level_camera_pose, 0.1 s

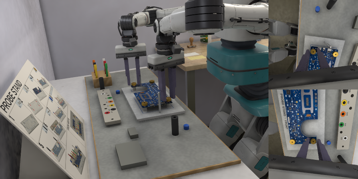R -39 396 1155, 0 100 0, -100 0 -3, 30. L 91 395 951, 0 100 0, -88 0 -47, 29. Base. Camera 461, -3 35 94, 100 9 0
R490599539500600500400500497030 L523599488500600500412500453029 B500500500

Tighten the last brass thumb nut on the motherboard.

R490599539500600500412500452029 L523599488500600500443500418029
